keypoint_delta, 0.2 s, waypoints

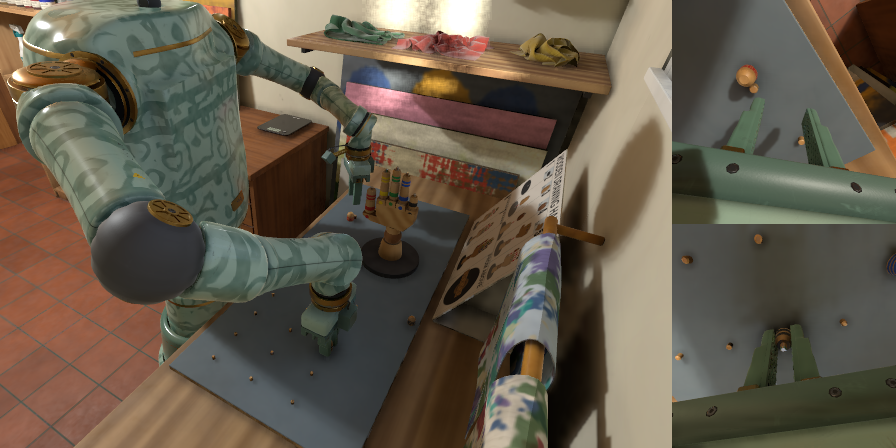R 8 588 448, 0 100 1, 48 -1 88, 15. L 72 553 926, 0 100 1, -20 -1 98, 41. Base. Camera 617, 2 58 82, 100 -4 0

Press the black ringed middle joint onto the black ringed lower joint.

R500492500508501513494501487 L500500500 B500500500
